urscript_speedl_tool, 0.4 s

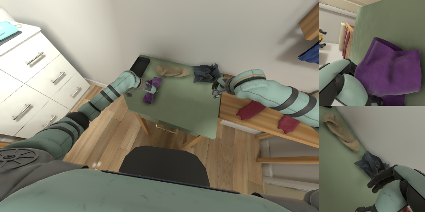R 262 430 302, 0 100 0, 13 0 99, 40, tips 13 13 105, 18 66 105, 3 66 106. L -43 553 398, 18 87 47, -94 0 35, 2, tips 9 -22 104, 18 -37 104, 3 -38 105. Base. Camera 1333, -2 88 47, 100 2 0

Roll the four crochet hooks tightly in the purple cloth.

speedl(in_tool([0.000, 0.001, 0.001, 0.00, 0.00, 0.00]), a=5) # right
rq_move(128) # right
set_thumb([0.000, 0.000, 0.000]) # right
set_index([0.000, 0.000, 0.000]) # right
set_middle([0.000, 0.000, 0.000]) # right
speedl(in_tool([-0.005, -0.002, -0.009, -0.01, 0.12, 0.01]), a=5) # left
rq_move(63) # left
set_thumb([0.001, 0.065, 0.000]) # left
set_index([0.001, -0.090, 0.003]) # left
set_middle([-0.001, -0.077, 0.001]) # left
set_base([0.000, 0.000, 0.000])
